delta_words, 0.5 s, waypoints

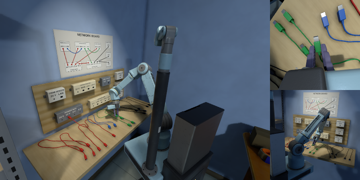R -120 584 915, 18 90 -39, -91 0 -42, 15. Base. Camera 1496, 2 36 93, 100 -6 0

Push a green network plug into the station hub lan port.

R left 26 up 47 near 15 cw 49 close 15 B500500500
